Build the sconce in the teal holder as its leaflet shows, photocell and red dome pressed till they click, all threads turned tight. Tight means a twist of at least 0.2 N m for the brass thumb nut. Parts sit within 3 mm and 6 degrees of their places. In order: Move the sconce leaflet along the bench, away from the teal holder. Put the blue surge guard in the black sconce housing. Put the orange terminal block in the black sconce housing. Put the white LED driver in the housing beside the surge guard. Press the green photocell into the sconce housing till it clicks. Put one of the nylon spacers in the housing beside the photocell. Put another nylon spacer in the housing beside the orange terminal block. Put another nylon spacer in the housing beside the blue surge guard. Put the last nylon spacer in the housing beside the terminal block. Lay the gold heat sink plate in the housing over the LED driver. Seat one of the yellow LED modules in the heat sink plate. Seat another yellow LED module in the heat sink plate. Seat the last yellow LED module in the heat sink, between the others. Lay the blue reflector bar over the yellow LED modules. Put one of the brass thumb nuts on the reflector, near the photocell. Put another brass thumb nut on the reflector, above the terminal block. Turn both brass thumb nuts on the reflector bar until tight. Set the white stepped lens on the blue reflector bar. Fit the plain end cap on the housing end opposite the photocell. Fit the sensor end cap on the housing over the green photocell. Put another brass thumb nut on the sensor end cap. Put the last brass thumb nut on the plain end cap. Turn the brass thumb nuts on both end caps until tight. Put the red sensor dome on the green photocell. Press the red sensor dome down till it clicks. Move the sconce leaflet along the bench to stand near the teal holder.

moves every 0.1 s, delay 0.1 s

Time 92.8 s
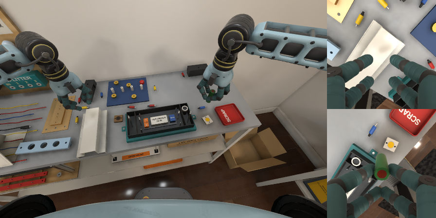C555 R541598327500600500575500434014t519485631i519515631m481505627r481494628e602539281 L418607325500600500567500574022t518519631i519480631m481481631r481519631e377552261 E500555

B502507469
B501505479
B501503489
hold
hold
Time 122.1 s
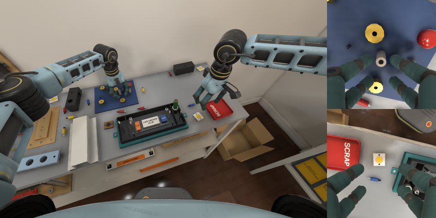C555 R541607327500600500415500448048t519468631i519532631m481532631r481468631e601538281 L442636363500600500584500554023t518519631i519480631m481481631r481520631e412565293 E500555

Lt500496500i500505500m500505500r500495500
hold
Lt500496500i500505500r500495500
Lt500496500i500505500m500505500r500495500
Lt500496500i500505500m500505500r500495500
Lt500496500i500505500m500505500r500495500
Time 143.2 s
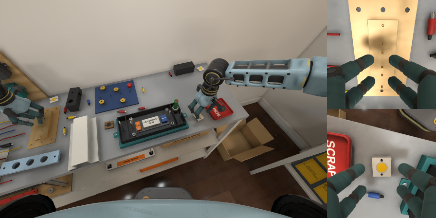C555 R540630331500600500415500448046t519469631i519531631m481531631r481469631e597547287 L359630320500600500595500531020t518518631i519482631m481483631r481518631e372556247 E500555

R501500499
R502500499
hold
L502499499
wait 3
L501493499t500506500i500494500m500493500r500506500
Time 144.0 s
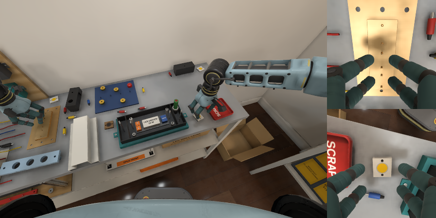C555 R541631331500600500415500448046t519469631i519531631m481531631r481469631e597547287 L359630320500600500595500531020t518518631i519482631m481483631r481518631e372556247 E500555

L501490499t500518500i500482500m500481500r500518500
L502495500t500518500r500518500
L502503500t500512500
L501506499i500494500
R501500500 L501504499
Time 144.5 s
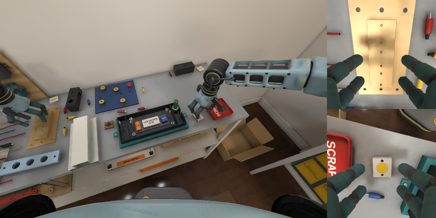C555 R541631331500600500415500448046t519469631i519531631m481531631r481469631e597547287 L359629320500600500595500531054t518536631i519465631m481465631r481535631e372556247 E500555

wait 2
L501499499
hold
L501503499
L501511499501501500500
L501518499
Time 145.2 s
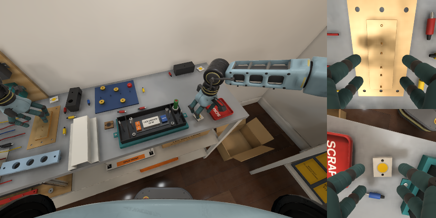C555 R541631332500600500415500448046t519469631i519531631m481531631r481469631e597547287 L359631320500600500595500531057t518537631i519464631m481464631r481536631e372556247 E500555

L500522499
L500521499
L500518499
L501512499
hold
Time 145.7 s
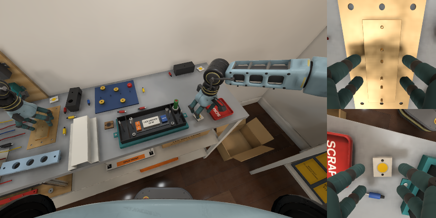C555 R541631332500600500415500448046t519469631i519531631m481531631r481469631e597547287 L359639320500600500595500530057t518537631i519464631m481464631r481536631e373558249 E500555

hold
L501501499
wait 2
Lt500490500i500511500m500510500r500490500
Lt500494499i500510499m500510499r500490499
Lt500487497i500520496m500520496r500480496
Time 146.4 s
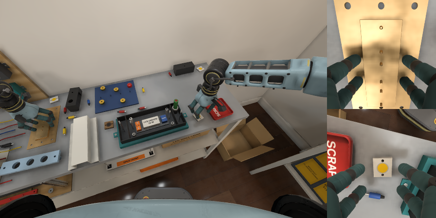C555 R541631332500600500415500448046t519469631i519531631m481531631r481469631e597547288 L359641320500600501595500530054t518535631i519465631m481465631r481535631e373558250 E500555

Lt500484496i500526493m500526493r500475493
hold
Lt500486497
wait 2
R500508499500501500500
R500516498
R500523498
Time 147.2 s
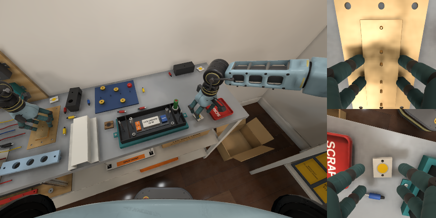C555 R541632332500600500415500448046t519469631i519531631m481531631r481469631e597547288 L359641320500600500595500530044t518530630i519469631m481470630r481530631e373558250 E500555

R500524498
R500522499
R501518499
R501511499
R501505499
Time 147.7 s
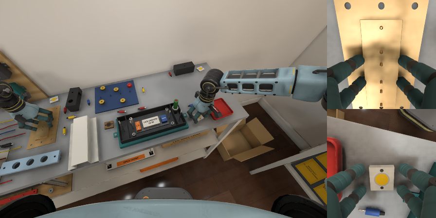C555 R541641331500600500414500448046t519469631i519531631m481531631r481469631e595552289 L359641320500600500595500530044t518530630i519469631m481470630r481530631e373558249 E500555

hold
Rr500501500
R501503499500500500500
hold
Rt500510500i500490500m500490500r500511500
Rt500503500i500495499m500494499r500506499
Rt500505499i500490498m500491498r500509498
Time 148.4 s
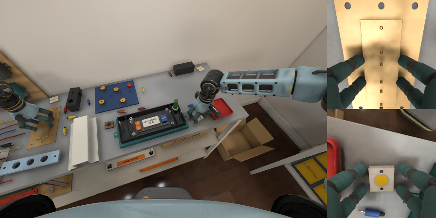C555 R540641332500600500414500448039t519474631i519529631m481528631r481471631e595552289 L359641321500600500595500530044t518530630i519469631m481470630r481530631e373559250 E500555

Rt500504499i500490498m500491498r500509498
hold
R501502499i500494499m500494499
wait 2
R501491499 L501489499
R500480499500498500500 L502477499
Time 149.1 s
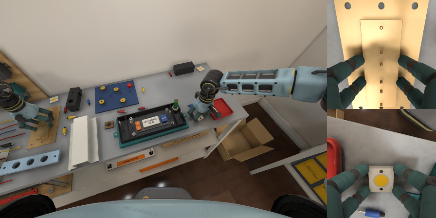C555 R541641332500600500414500448033t519475630i519524630m481524630r481475630e595552289 L359641320500600500595500530044t518530630i519469631m481470630r481530631e373558250 E500555

R500466498500489500500 L506461500501499500500
R502459496500477500500t500504499e506479494 L513450498501496500500
R502460495500465501500 L528446498500491500500
R502465495500458500500 L543448499500485500500
R501471495500454500500 L559458500500479500500
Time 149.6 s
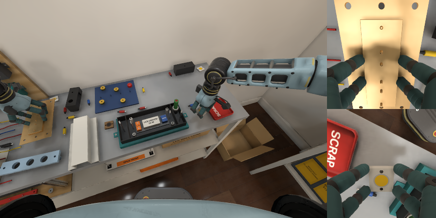C555 R541627331500600501432500427032t519476630i519524630m481524630r481475631e598546287 L365624320500600501593500536044t518530630i519470631m481470631r481530631e372556244 E500555

R502474496500452500500 L569468500500475500500
R502475495500452500500 L575475499499473499500
R502475494500452500500 L577478499499473499500
R501475495500452500500 L578480499500473499500e505496523
R501476495500452499500e501494498 L578481499500473499500e508495529
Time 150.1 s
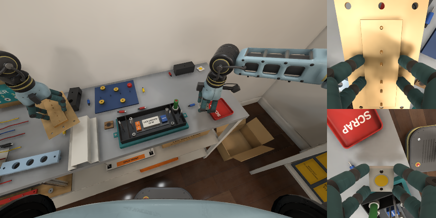C555 R541616329499600501496501400032t519476630i519524630m481524630r481476631e601542284 L393612320499600501574500567044t518530630i519470631m481470631r481530631e372554245 E500555

R501475495500452499500e501492497 L578481499500472499500e510494534
R502477495500454500500e502494496 L578481499500472499500e514495540
R502483496500468500500 L578480498500472499500e518494543
R501491497500483500500 L579480498500473499500e523492547
L579480498500473499500
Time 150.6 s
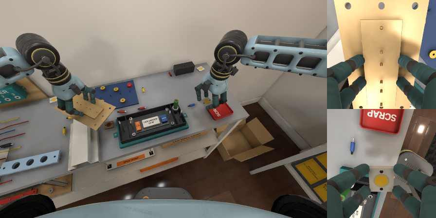C555 R541607327500600500555501416032t519476630i519524630m481524630r481476631e602539282 L426605320499600501541499591044t518530630i519470631m481470631r481530631e376552259 E500555

L578480499500473499500
L578481499500472499500
L578481499500472499500
L578483498500472499500e552487546
L577488498500473499500e555487541
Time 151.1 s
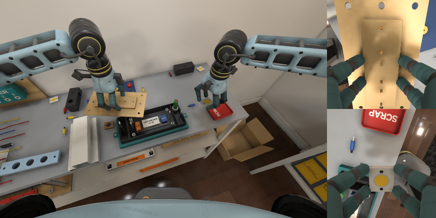C555 R541607327500600500557500418032t519476630i519524630m481524630r481476631e602539281 L458597320499600501501499600044t518530630i519470631m481470631r481530631e390549280 E500555

L570506498500475499500
L560527498500479499500
L540544498500486499500
L521552499
L507549499501497499500
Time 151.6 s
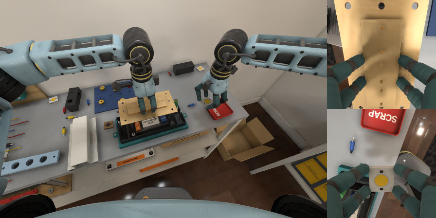C555 R541606327500600500557500418032t519476630i519524630m481524630r481476631e601539281 L483605320499600500471500596044t518530630i519470631m481470631r481530631e411548294 E500555

L501541498
L500525498
L500511498
hold
hold
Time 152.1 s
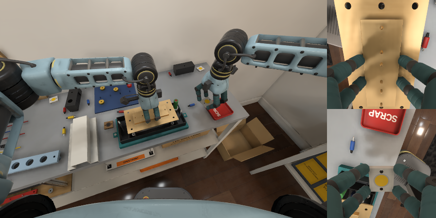C555 R541606327500600500557500418032t519476630i519524630m481524630r481476631e602539281 L484619320499600500469500595044t518530630i519470631m481470631r481530631e413555295 E500555

hold
hold
L499499499
R499499499
L498499499
hold
R499499498
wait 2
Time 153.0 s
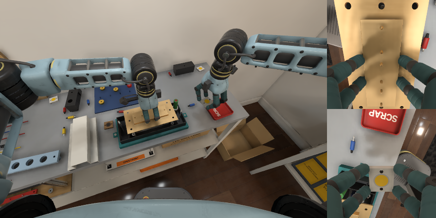C555 R541606327500600500557500418032t519476630i519524630m481524630r481476631e601539281 L484619320499600500469499595044t518530630i519470631m481470631r481530631e412555295 E500555

hold
L500500499
L500502500
L500504500499500499500
L500505500
L500505499
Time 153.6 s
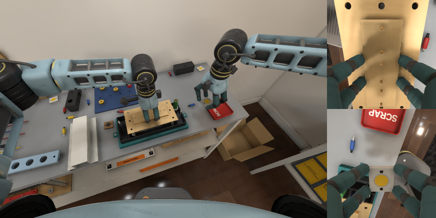C555 R541606327500600500557500418032t519476630i519524630m481524630r481476631e601539281 L484620320500600500470500595044t518530630i519470631m481470631r481530631e412555295 E500555

L499505499
L499505499
L499506499
L500506499
L500506498
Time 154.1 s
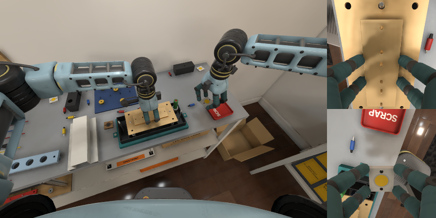C555 R541606327500600500557500418032t519476630i519524630m481524630r481476631e601539281 L484623320500600499470501595044t518530630i519470631m481470631r481530631e412557295 E500555

L500505498
L499505499
L499505499
L499506499
L500506499
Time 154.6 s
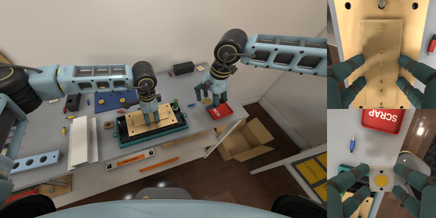C555 R541606327500600500557500418032t519476630i519524630m481524630r481476631e601539281 L484626320500600499469501595044t518530630i519470631m481470631r481530631e413558295 E500555

L500505499
L500505499
L500505499
L500506499
L499506499
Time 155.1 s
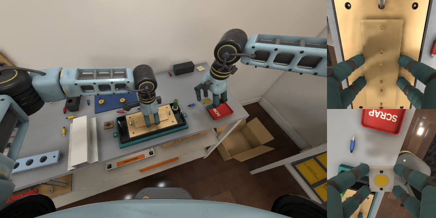C555 R541606327500600500557500418032t519476630i519524630m481524630r481476631e601539281 L484629320500600499469501595044t518530630i519470631m481470631r481530631e413560295 E500555

L499504498
L500502498
hold
L500500499
hold
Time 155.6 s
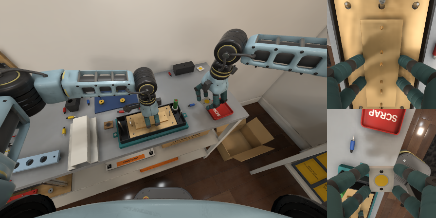C555 R541606327500600500557500418032t519476630i519524630m481524630r481476631e601539282 L484631320500600500470500595044t518530630i519470631m481470631r481530631e413560295 E500555

hold
hold
L500498499
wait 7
R500500499499499500500 Lt500489498i500519495m500520495r500481495
R500500500 L500499499t500496500i500507499m500508499r500493499
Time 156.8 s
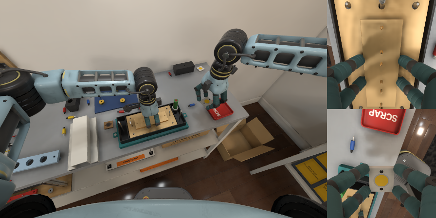C555 R541606327500600500557500418032t519476630i519524630m481524630r481476631e601539281 L484631320500600499470501595044t518530630i519470631m481470631r481530631e413560295 E500555

Lt500501500i500499500m500499500r500501500
L500498499t500503500i500497500m500497500r500503500
L500489499t500504500i500495500m500495500r500504500
L498478499t500505500i500495500m500495500r500505500
L491467499500498500500
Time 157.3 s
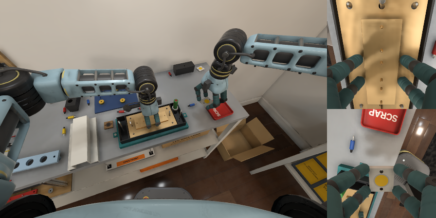C555 R541607327500600499557500418032t519476630i519524630m481524630r481476631e601539282 L484629320500600500469501595052t518534631i519466631m481466631r481534631e413560295 E500555

L480460500500496500500i500498500
L462463501500492500500
L445469503500489500500
L432477503500487500500
L426480503500485501500
